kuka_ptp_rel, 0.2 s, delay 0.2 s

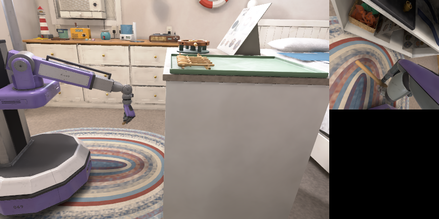R joints -15 69 98 -12 -72 55, 558 128 379, -48 18 -86, 66 -57 -49, 0, tips 13 37 122, 16 60 122, 7 32 70, -8 29 65, -17 31 57. Torso joints 312. Base. Camera 642 -1191 1020, 13 91 -39, 99 -13 2

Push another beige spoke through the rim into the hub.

PTP_REL {A1 -1.96, A2 4.42, A3 -11.6, A4 -1.13, A5 -11.27, A6 16.66}
GRIP(0.1)
